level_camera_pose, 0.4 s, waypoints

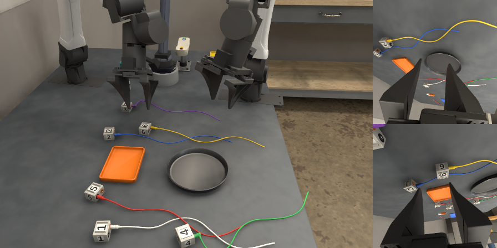R -126 396 657, -4 88 -47, 99 -3 -14, 49. L 84 348 599, -34 92 -19, 76 15 -63, 46. Camera 464, 0 57 82, 100 1 0
R468599414496588453599497486049 L521587400466592481576515437046

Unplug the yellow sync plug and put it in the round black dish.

R469599411496583445599495486049 L514587403446581478556515418035
